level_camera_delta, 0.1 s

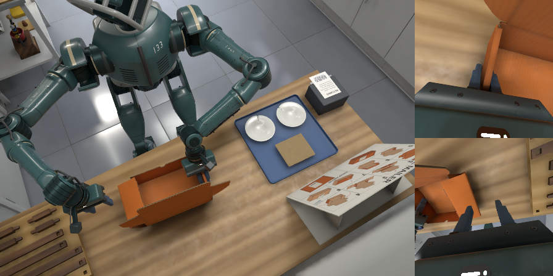R -361 968 265, 17 98 8, -92 18 -34, 50. L -40 1098 383, 19 88 -44, -92 0 -40, 14. Base. Camera 1121, -3 89 46, 100 3 0

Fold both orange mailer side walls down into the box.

R506537503505495488500 L502508500499500499499 B500500500
